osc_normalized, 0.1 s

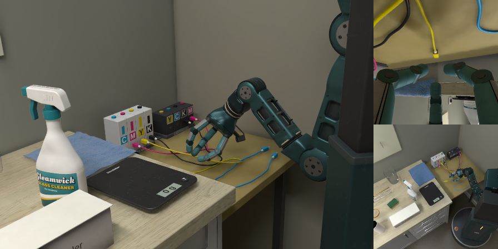R 297 350 71, -23 71 -67, -93 6 37, 28, tips 0 -22 152, 20 11 153, -19 11 153. Base. Camera -862 482 607, 93 -9 -36, -11 -99 -3

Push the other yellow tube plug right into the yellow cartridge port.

[-0.015, 0.046, -0.017, 0.000, 0.000, 0.021, 0.62, 0.000, 0.000, 0.000, 0.000, 0.000, 0.000, 0.000, 0.000, 0.000, 0.000, 0.000, 0.000]
